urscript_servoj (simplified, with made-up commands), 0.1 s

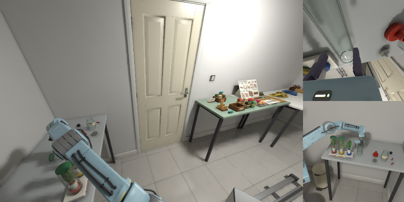R joints -7 61 -18 50 -14 76 100, 767 -27 937, 9 -15 -98, 81 -56 16, 68. Torso joints 522. Base. Camera -10 107 1541, 49 -76 -43, -84 -54 0
servoj([-0.1189, 1.0661, -0.3086, 0.8712, -0.2415, 1.3307, 1.7396])
rq_move(13)
set_torso([0.522])
set_base([0.000, 0.000, 0.0000])

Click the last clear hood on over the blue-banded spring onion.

servoj([-0.1101, 1.0842, -0.3033, 0.8931, -0.2220, 1.2785, 1.7504])
set_base([0.000, 0.000, -0.0002])
